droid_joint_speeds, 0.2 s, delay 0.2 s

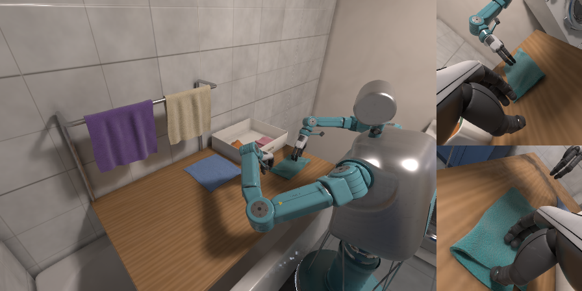R joints 79 53 -71 108 103 -65 -48, 468 -159 22, 0 2 -100, -6 100 2, 46, tips 15 16 124, 21 77 125, 4 78 125. L joints 67 58 -45 114 108 -70 -40, 462 170 102, 2 -20 -98, -8 98 -20, 28, tips 15 -25 124, 21 -68 125, 4 -69 125. Torso joints 185. Base. Camera -18 922 762, 64 -57 -51, -67 -74 -1

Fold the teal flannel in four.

[0.00, 0.00, 0.00, 0.00, 0.00, 0.00, 0.00, 0.55, -0.001, 0.009, 0.000, 0.000, -0.013, 0.001, 0.000, -0.010, 0.002, 0.00, 0.00, 0.00, 0.00, 0.00, 0.00, 0.00, 0.70, 0.000, 0.000, 0.000, 0.000, 0.000, 0.000, 0.000, 0.000, 0.000, 0.000, 0.000, 0.000, 0.00]
